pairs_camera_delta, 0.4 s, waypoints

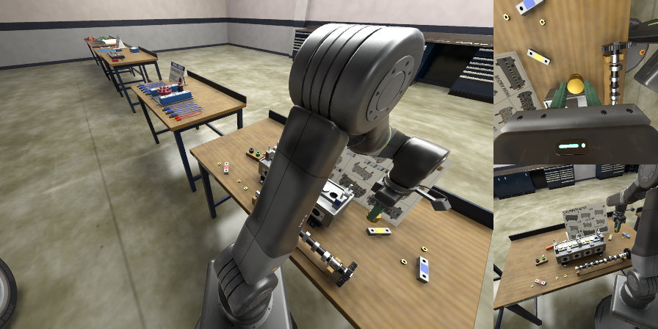R 409 153 560, 0 76 65, -83 36 -42, 32. Base. Camera 703, 0 -75 -66

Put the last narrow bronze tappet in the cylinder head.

position x=-28 y=-80 z=+47 rotation rx=+0.2 ry=-2.2 rz=-1.6 grip=-32
